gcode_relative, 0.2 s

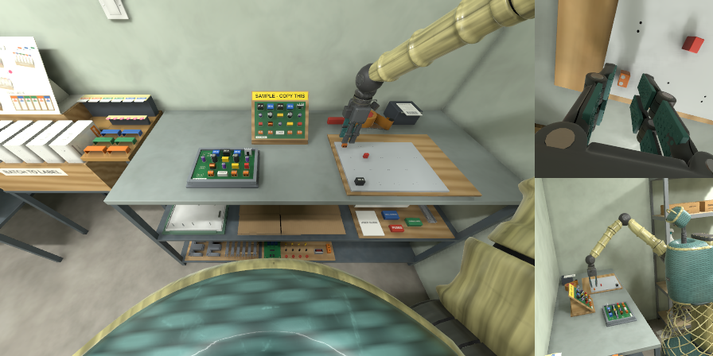R 744 -391 73, 0 -1 -100, -100 8 0, 30. Base. Camera 128 -7 553, 65 -5 -76, -7 -100 0

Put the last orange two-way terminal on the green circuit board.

G91 G1 X0.3 Y1.3 Z-2.5
